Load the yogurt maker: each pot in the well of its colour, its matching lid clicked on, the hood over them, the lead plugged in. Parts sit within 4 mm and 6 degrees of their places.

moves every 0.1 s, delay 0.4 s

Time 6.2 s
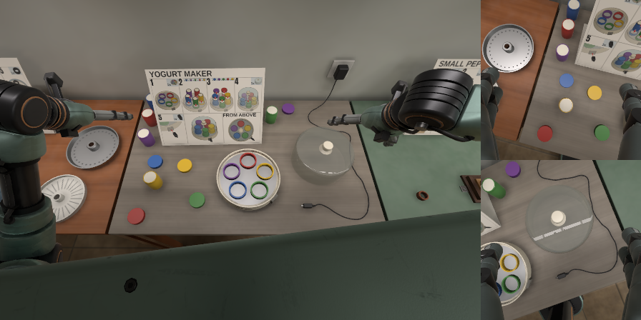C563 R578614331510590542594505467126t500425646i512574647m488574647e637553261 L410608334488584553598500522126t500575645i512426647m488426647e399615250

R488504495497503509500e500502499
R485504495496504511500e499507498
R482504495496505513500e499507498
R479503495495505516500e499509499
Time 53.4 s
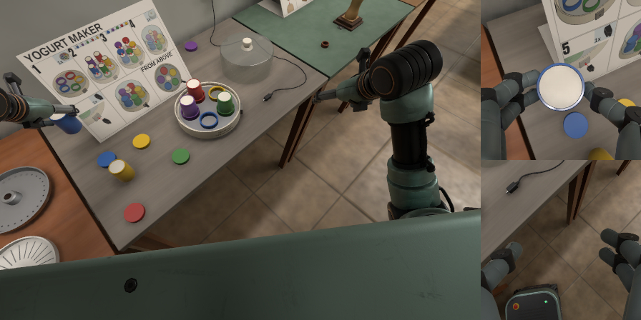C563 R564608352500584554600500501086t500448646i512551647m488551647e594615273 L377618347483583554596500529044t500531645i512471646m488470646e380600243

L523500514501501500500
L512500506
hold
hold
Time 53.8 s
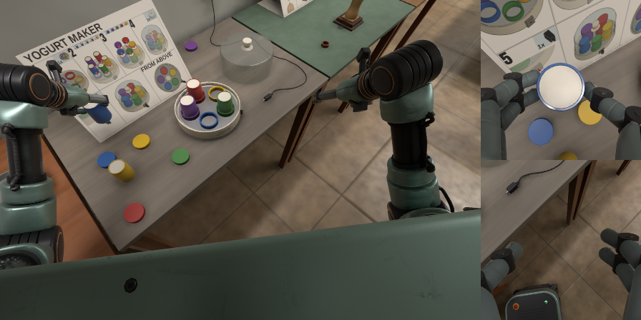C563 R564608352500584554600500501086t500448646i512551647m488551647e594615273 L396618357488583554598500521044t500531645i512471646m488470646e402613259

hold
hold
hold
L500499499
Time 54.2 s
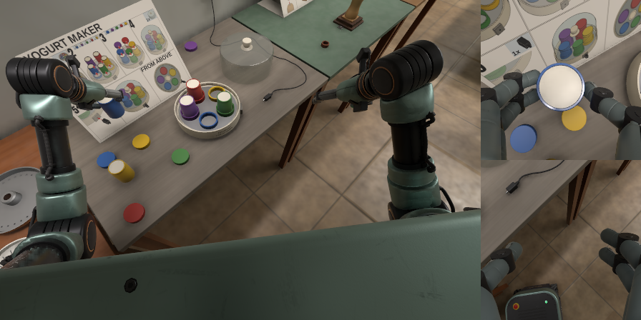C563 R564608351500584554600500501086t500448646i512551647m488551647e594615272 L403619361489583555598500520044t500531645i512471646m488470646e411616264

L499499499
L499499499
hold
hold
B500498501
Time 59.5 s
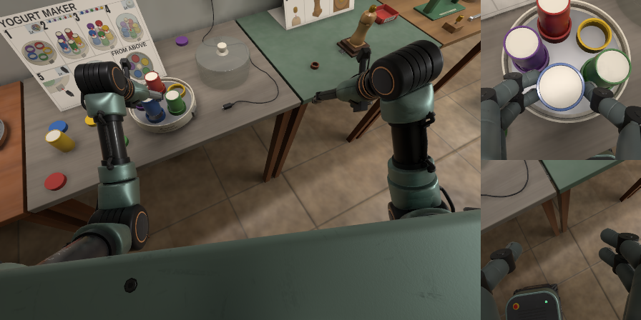C563 R564608351499584554600500501086t500448646i512551647m488551647e594615272 L426629372498583556600500504044t500531645i512471646m488470646e436619270

L499505499
hold
hold
Lt500488497i500509498m500510498
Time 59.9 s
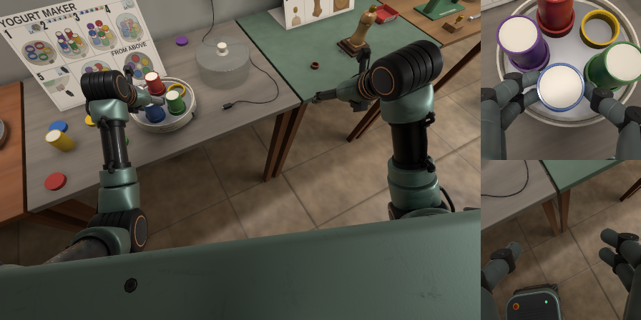C563 R564608351500584554600500501086t500448646i512551647m488551647e594615272 L426634372498583556600500504044t500531645i512471646m488470646e436620267

Lt500496499i500503499m500503499
L500499499t500501500i500499500m500499500
Lt500502500i500498500m500498500
L500498499t500503500i500497500m500497500
L499495499t500504500i500496500m500496500
L498486498t500512500i500487500m500488500
L493478497500499500500t500517500i500482500m500482500
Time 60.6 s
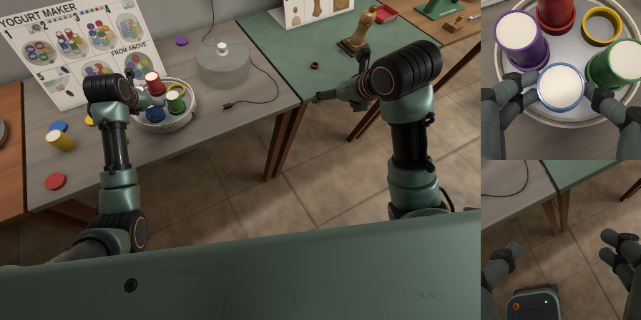C563 R564608352499584554600500501086t500448646i512551647m488551647e594615273 L426636372498583556600500504047t500533645i512469646m488468646e436620267

L481472493500497500500i500484500
L468472488499494500500t500509500
L457480484499492499500
L450488483499492499500
L448495482498492500500
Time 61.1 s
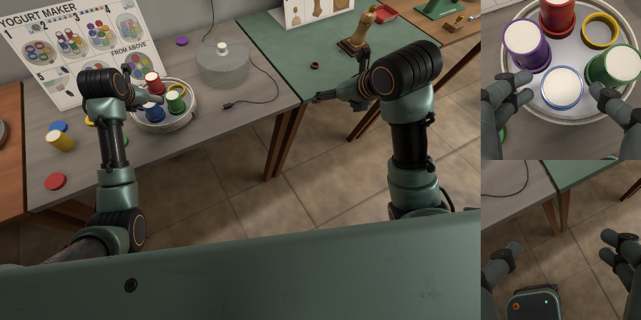C563 R564608352499584554600500501086t500448646i512551647m488551647e594615273 L425632372498583556600500504061t500540645i512462646m488462646e434620269

L449499481498492500500
L449502481499492500500
L449503482499492499500
L448503482499492499500
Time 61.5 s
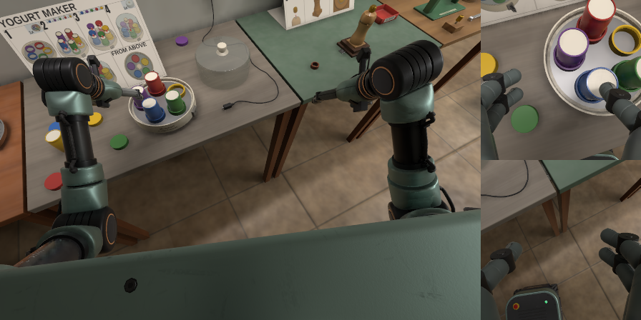C563 R564608352499584554600500501086t500448646i512551647m488551647e594615272 L408623366492583555599500515086t500552645i512449646m488449646e417617267

L448503482499492500500
L449504481499492500500
L452506482499493500500
L452510482498493500500
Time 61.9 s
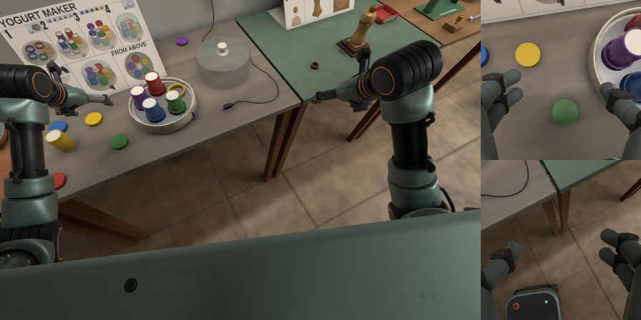C563 R564608352499584554600500501086t500448646i512551647m488551647e594615273 L389623360487584552597500525086t500552645i512449646m488449646e397611258

L456513484499493500500
L469516489499494500500
L484516494
L494510497
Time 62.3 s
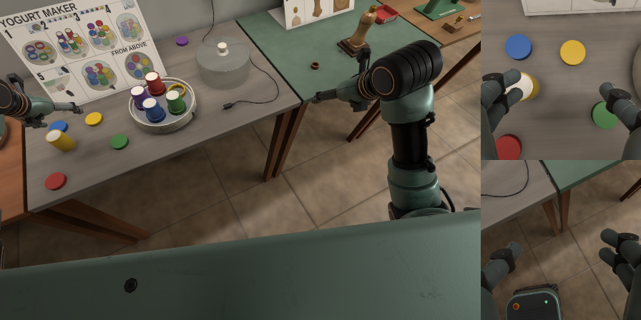C563 R564608352499584554600500501086t500448646i512551647m488551647e595615273 L365626352481586548593500537086t500552645i512449646m488449646e382601248

hold
L501498498
hold
L501501499t500493500i500505500m500505500
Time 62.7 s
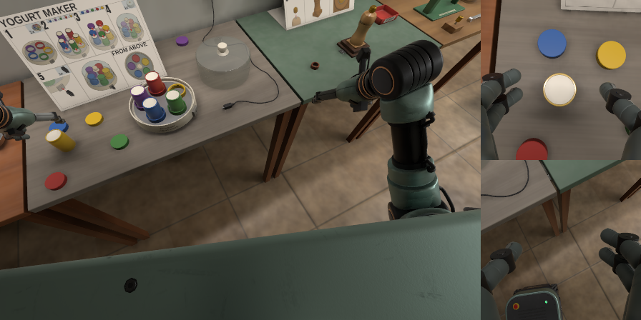C563 R564608352500584554600500501086t500448646i512551647m488551647e595615273 L351633347478587545590500544086t500552645i512449646m488449646e378597244

L503512499t500485500i500513500m500513500
L505522499t500487500
L505525498i500512500m500513500
L503521499i500512500m500512500
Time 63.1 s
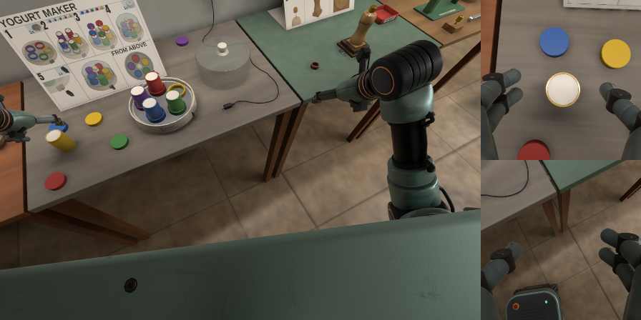C563 R564608352500584554600500501086t500448646i512551647m488551647e594615273 L350633347478586545590500544086t500552645i512449646m488449646e377597243

L501512499t500491500i500511500m500511500
L501505499t500497500i500501500m500501500
Lt500491498i500504499m500504499
Lt500487497i500508498m500508498
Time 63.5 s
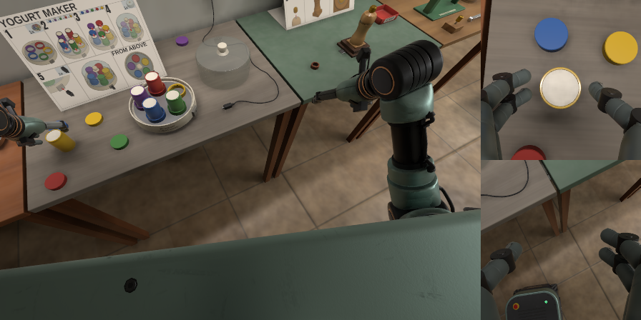C563 R564608352500584554600500501086t500448646i512551647m488551647e594615273 L351641346478587545590500544061t500539645i512461646m488461646e380600243

Lt500479495i500516497m500516497
hold
Lt500481495i500515497m500516497
hold
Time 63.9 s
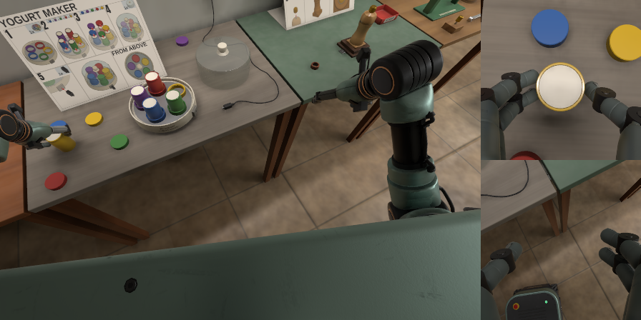C563 R564608352500584554600500501086t500448646i512551647m488551647e594615273 L352645347478586545590500544048t500534645i512468646m488468646e382602243

L501497499t500483496i500514497m500515497
L504490501t500484496i500513497
L510480505m500514497
L521472511t500484496i500512497m500513497
L532468517t500485496
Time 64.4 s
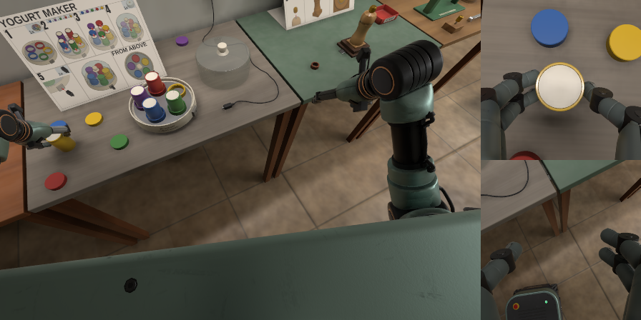C563 R564608352500584554600500501086t500448646i512551647m488551647e594615273 L352645347478587545590500544043t500530645i512471646m488470646e382602243

L539468522i500511497m500512497
L541470524
L542473524t500486496
L542475524
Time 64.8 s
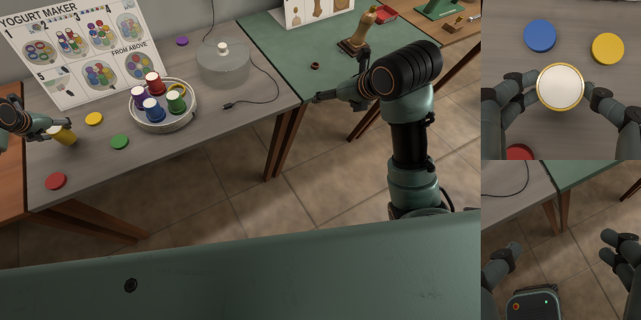C563 R564608352500584554600500501086t500448646i512551647m488551647e595615273 L358637350478586545590500544043t500531645i512471646m488470646e383602246

L543477524
L544478524
L545479525
L545480525t500484496
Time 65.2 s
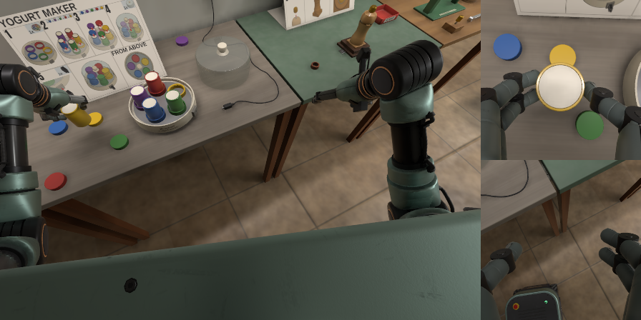C563 R564608352500584554600500501086t500448646i512551647m488551647e594615272 L372627359478587545590500544044t500531645i512471646m488470646e394608260

L544482525
L545483526
L546485526
L547488526
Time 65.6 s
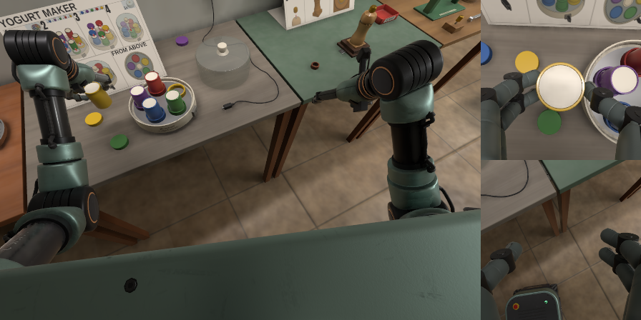C563 R564608351500584554600500501086t500448646i512551647m488551647e594615272 L393617371478587545590500544044t500531645i512471646m488470646e413609276

L547492526
L546497526501500500500
L545506526
L541515524
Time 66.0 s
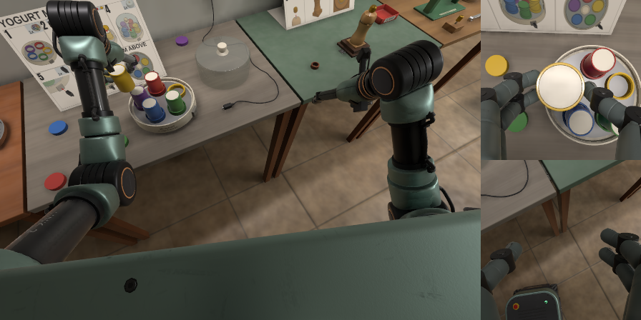C563 R564608351500584554600500501086t500448646i512551647m488551647e594615272 L413611383478587545590500544044t500531645i512471646m488470646e431604289

L533527518
L524537513
L512535506
L504527501
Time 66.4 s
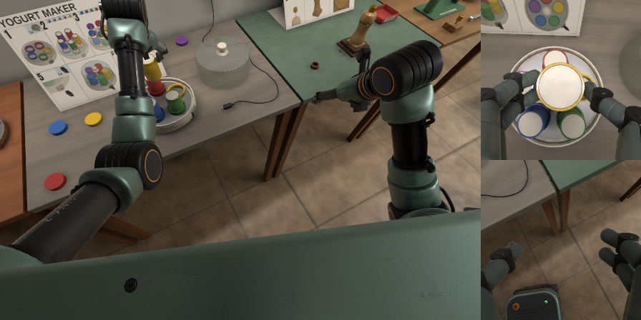C563 R564608351500584554600500501086t500448646i512551647m488551647e594615272 L432612394477587545590501544044t500531645i512471646m488470646e446596296

L500514498
hold
L499498499
hold
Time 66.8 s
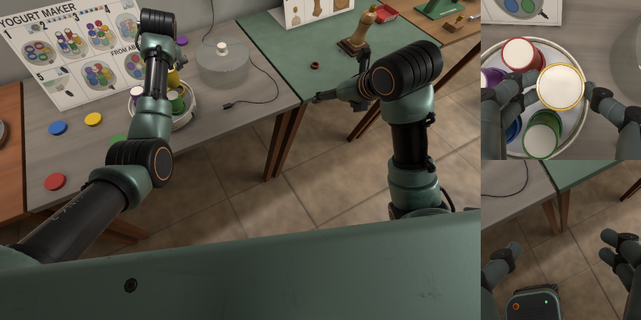C563 R564608351499584554600500501086t500448646i512551647m488551647e594615272 L441626400477586545590501544044t500531645i512471646m488470646e452594296

L499499499
L499503498
L499507498
L499511498
L499514498
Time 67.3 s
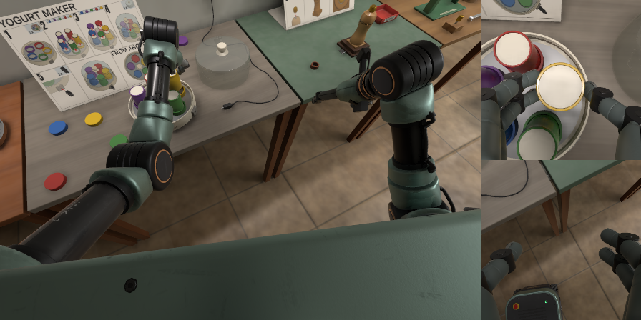C563 R564608351499584554600500501086t500448646i512551647m488551647e594615272 L441629400477586545590500544044t500531645i512471646m488470646e452595295

L499513498
L499510498
hold
L500501498
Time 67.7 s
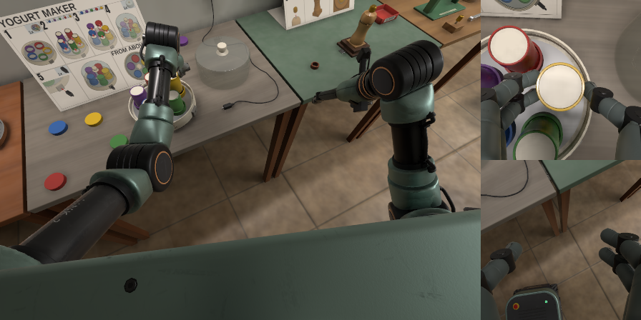C563 R564608351499584554600500501086t500448646i512551647m488551647e594615272 L441633400478586545590500544044t500531645i512471646m488470646e452596295

hold
hold
Lt500488497i500509498m500510498
L500500499t500496499i500503499m500503499
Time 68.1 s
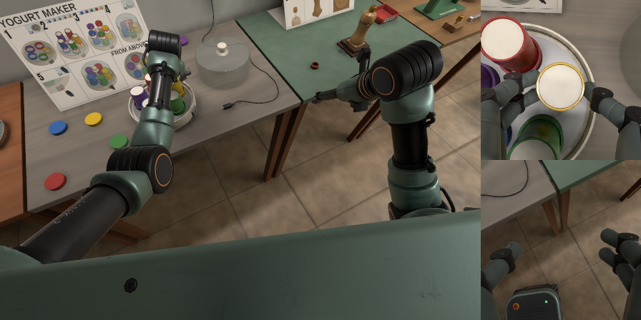C563 R564608351499584554600500501086t500448646i512551647m488551647e594615272 L441636400477586545590500544044t500531645i512471646m488470646e452597294

L500499499t500501500i500499500m500499500
Lt500502500i500498500m500498500
L499498499t500503500i500497500m500497500
L499495498t500504500i500496500m500496500
L497487496t500512500i500487500m500488500
L494479493500499500500t500519500i500480500m500481500
L485473484500496500500i500483500
L475473475499493501500t500510500
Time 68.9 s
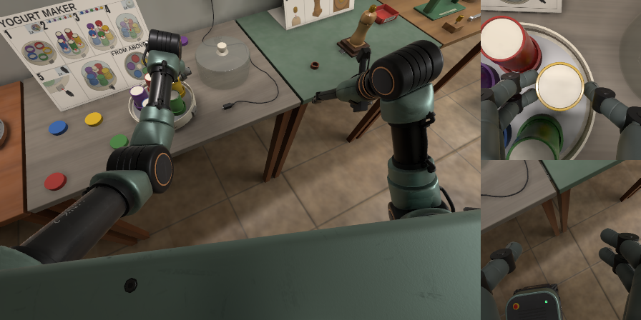C563 R564608351499584554600500501086t500448646i512551647m488551647e594615272 L441636400478586545590500544049t500534645i512468646m488467646e452597294

L468479467499492501500m500496500
L465486464499492500500
L462492462499491500500
L461496461499491501500
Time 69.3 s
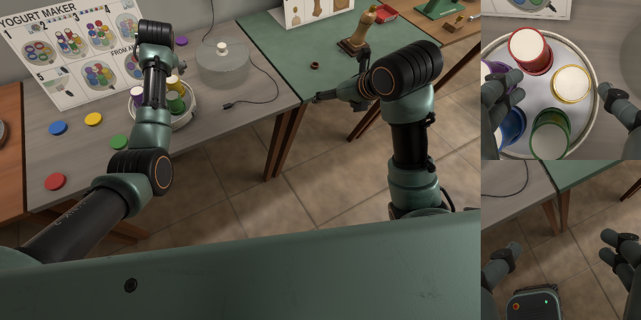C563 R564608351499584554600500501086t500448646i512551647m488551647e594615272 L437627395476586544588500548084t500551645i512450647m488450646e451598293

L461499461499491501500
L462501462498491501500
L462503462498492501500
L462504462499492501500
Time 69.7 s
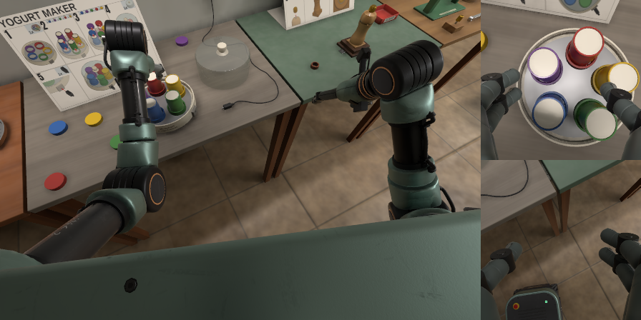C563 R564608351499584554600500501086t500448646i512551647m488551647e594615272 L422622380470587540581501558088t500553645i512448646m488448647e446606287

L462505461499491501500
L463506462499491501500
L463508463499491501500
L463509463499492500500
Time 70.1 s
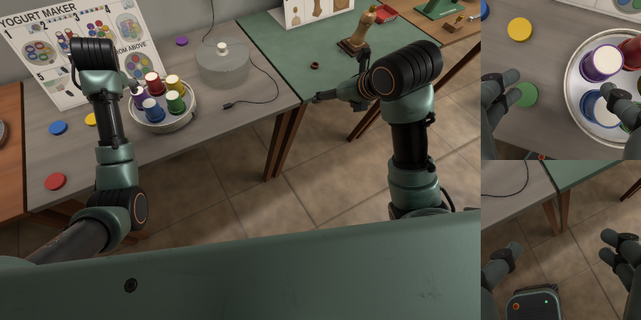C563 R564608351499584554600500501086t500448646i512551647m488551647e594615272 L406623364464587535574503567088t500553645i512448646m488448647e436613278

L464509463498492500500
L464510462498491501500
L464512463499491501500
L464513463499492501500
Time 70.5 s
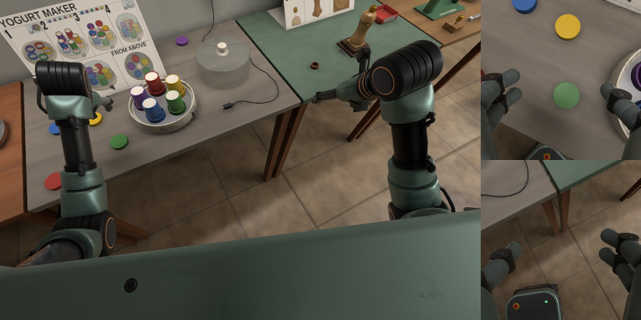C563 R564608352499584554600500501086t500448646i512551647m488551647e594615273 L390626349459586529564505576088t500553645i512448646m488448647e420618266

L464515463499492500500
L465516465499492500500
L467519467499492500500
L471521469499492501500
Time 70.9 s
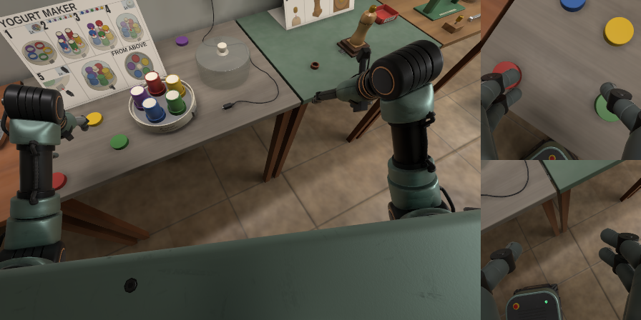C563 R564608352499584554600500501086t500448646i512551647m488551647e594615273 L374631333455586522554507584088t500553645i512448646m488448647e401616250

L481520478500494501500
L489517487500497500500
L496509494
hold
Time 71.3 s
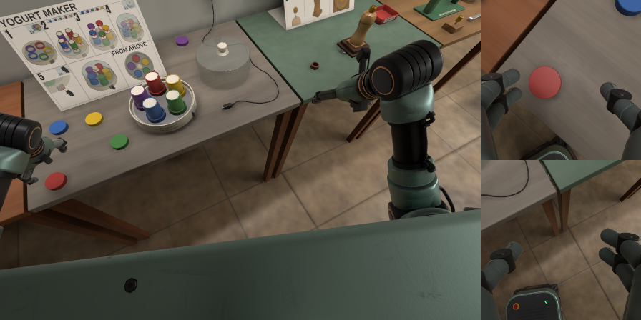C563 R564608352499584554600500501086t500448646i512551647m488551647e595615273 L360639319452586516544508589088t500553645i512448646m488448647e382604233

L500499499
hold
L500501499t500493500i500505500m500504500
L500509500i500506500m500505500
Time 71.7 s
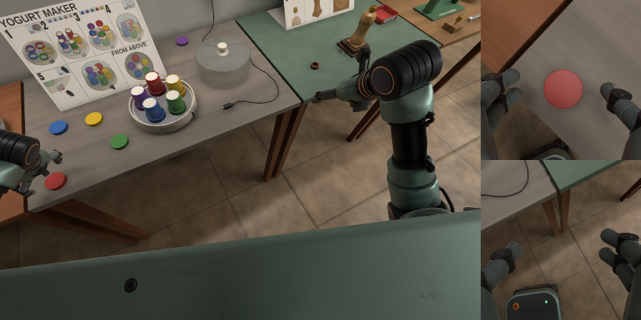C563 R564608352500584554600500501086t500448646i512551647m488551647e594615273 L355645314451586514540508591088t500553645i512448646m488448647e378599227

L500518501m500505500
L500521501t500502500i500501500m500501500
L500518500t500497500i500504500m500504500
L501511499t500501500i500502500m500503500
L501505499t500498500i500504500m500504500
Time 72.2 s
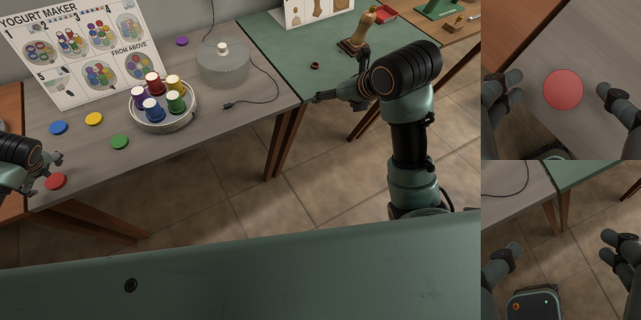C563 R564608352500584554600500501086t500448646i512551647m488551647e594615273 L355648314452586514540508591079t500547645i512452646m488451646e379600227

Lt500490500i500509500m500510500
Lt500499500i500500501m500500501
Lt500501500i500498500m500498500
Lt500505500
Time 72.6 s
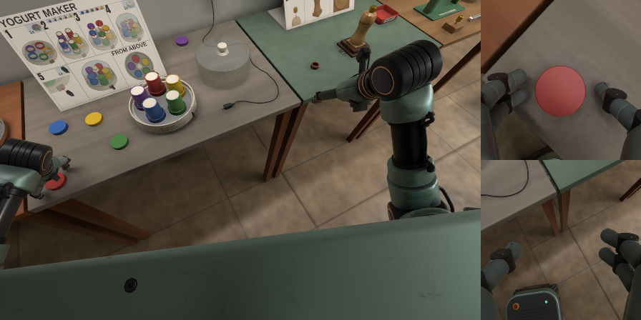C563 R564608352500584554600500501086t500448646i512551647m488551647e594615273 L355655314452586514540508591075t500547645i512455646m488455646e384605227

Lt500505500
Lt500504500
L500501499
L500502499
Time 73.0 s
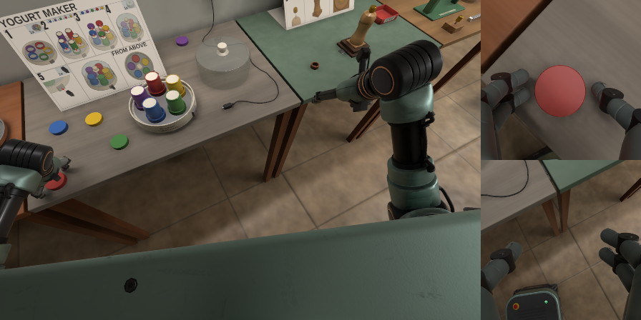C563 R564608352500584554600500501086t500448646i512551647m488551647e594615273 L355655314451586514540508591070t500544645i512457647m488456647e384606227

L500503499
hold
hold
L500501498t500492500i500509500m500508500
L500499498t500488500i500512500m500512500
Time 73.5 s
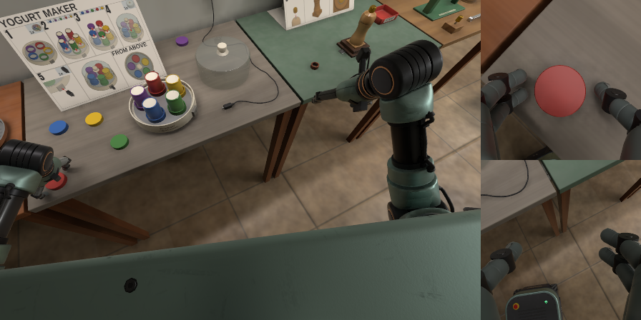C563 R564608352500584554600500501086t500448646i512551647m488551647e594615273 L354655315451586514541508591074t500546645i512455646m488455647e384606227

Li500512500m500512500
Lt500488500i500512500m500512500
Lt500488500i500512500m500512500
Lt500498500i500501500m500502500
Lt500494498i500500499m500506498
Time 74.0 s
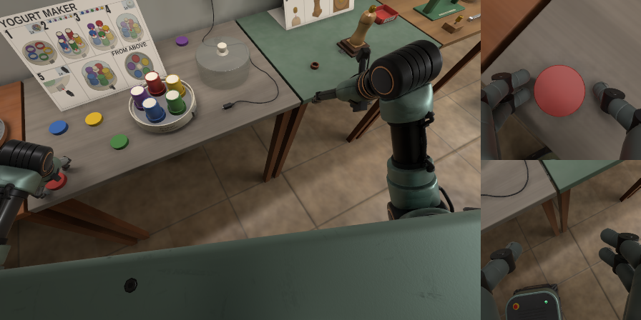C563 R564608352500584554600500501086t500448646i512551647m488551647e594615273 L355655315452586514541508591064t500542645i512461646m488460647e384605227

Lt500490497i500502498m500510497
L501498500t500489497
L503490503t500488498i500506499m500513498
L507482509500501500500m500514498
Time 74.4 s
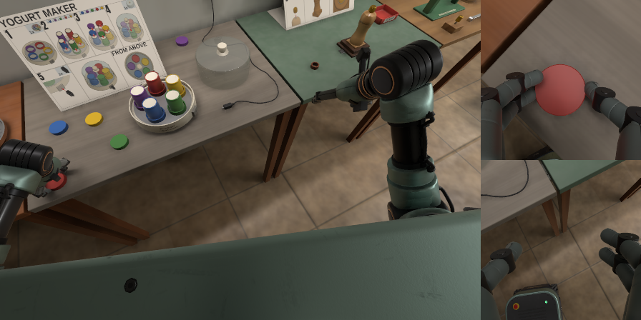C563 R564608352500584554600500501086t500448646i512551647m488551647e594615273 L355655314451586514540508591048t500534646i512473647m488466647e384605227

L515475519500504500500
L522472528500508500500
L526472534500511501500
L528475536500511501500
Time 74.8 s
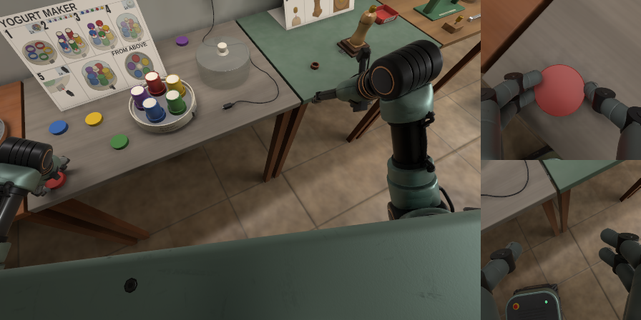C563 R564608352500584554600500501086t500448646i512551647m488551647e594615273 L355653315452586514540508591048t500533645i512472646m488465646e384606227

L530476538500511500500
L530479538500511500500
L529481538501511500500
L530482539501511500500
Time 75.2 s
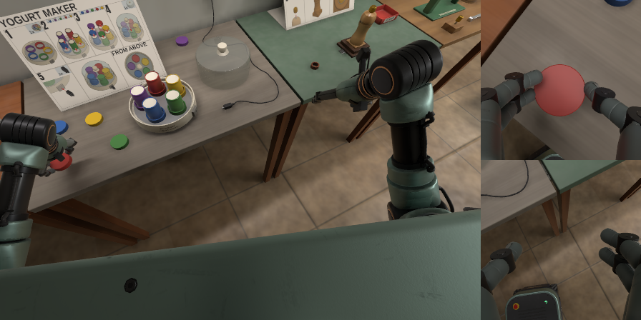C563 R564608352500584554600500501086t500448646i512551647m488551647e594615273 L365642328453586519551509585048t500534645i512472646m488465647e390611238

L530482539500511500500
L531484539500511500500
L531485541501511500500
L530486540501511501500
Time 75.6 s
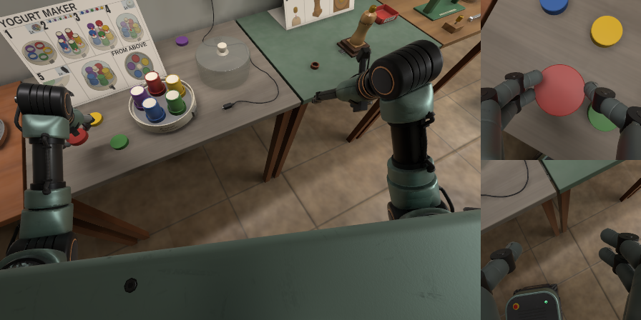C563 R564608352500584554600500501086t500448646i512551647m488551647e594615273 L377634345457586527565508576048t500534645i512472646m488465647e405617255

L531486541501512501500
L531488540500511500500
L530490540500511500500
L531491540501511500500
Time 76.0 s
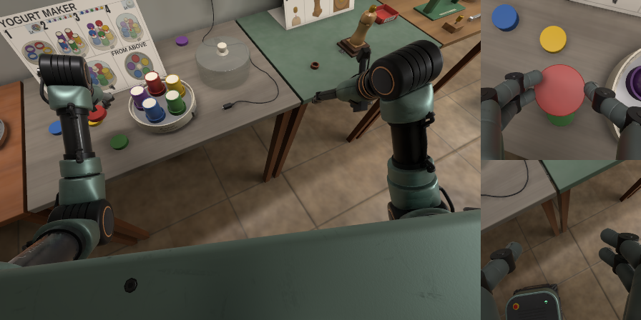C563 R564608352500584554600500501086t500448646i512551647m488551647e594615273 L390627362462586533576508565048t500534645i512472646m488465647e419615271

L531493540501511500500
L531495540501511499500
L529499539501511499500
L527504536501510500500
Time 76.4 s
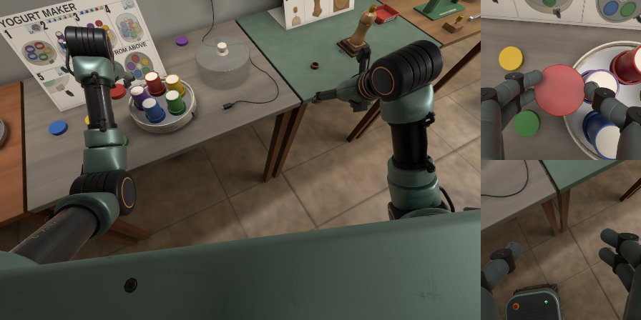C563 R564608351500584554600500501086t500448646i512551647m488551647e594615272 L404623380468586538586509551048t500534645i512472646m488465647e430607285

L520509526501508500500
L511512514
L504508505501502500500
L500502500
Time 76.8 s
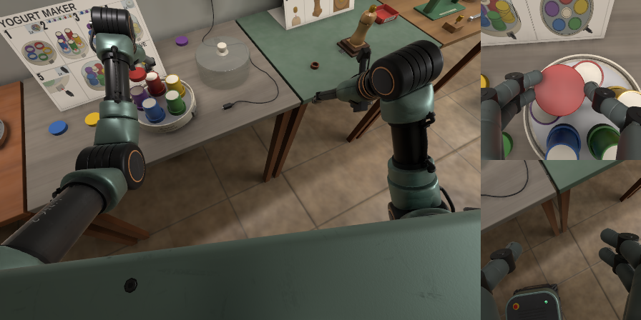C563 R564608351500584554600500501086t500448646i512551647m488551647e594615272 L417622398475586543593509537048t500534645i512472646m488465647e437597295

hold
L499500498500500499500
hold
hold
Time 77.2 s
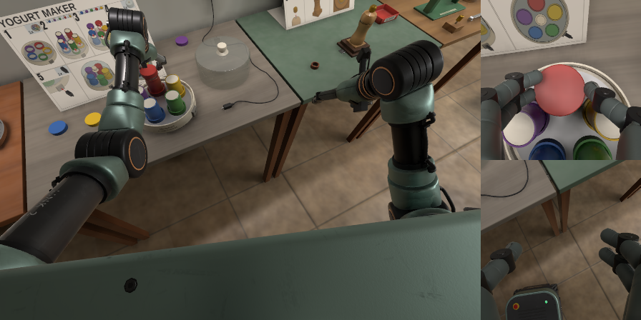C563 R564608351499584554600500501086t500448646i512551647m488551647e594615272 L422626404477586545595509531048t500534645i512472646m488465647e440591299

L500502499
L500505498
L500507498
L500508499
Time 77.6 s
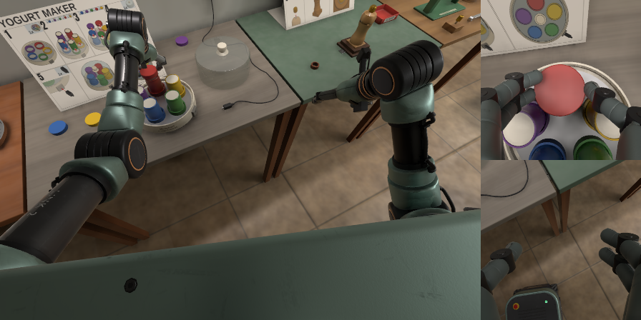C563 R564608351499584554600500501086t500448646i512551647m488551647e594615272 L422626404478586545595508531048t500534645i512472646m488465647e439591299

L500508499
L500507498
hold
L499500499
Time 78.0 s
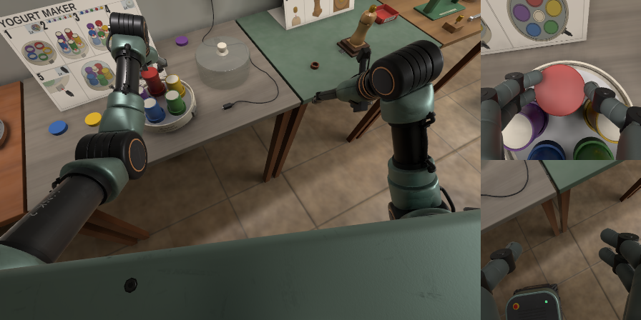C563 R564608351499584554600500501086t500448646i512551647m488551647e594615272 L422629404478586545595508531048t500534645i512472646m488465647e439592299

hold
hold
Lt500491498i500504499m500510498
L499498499t500497500i500501500m500503500
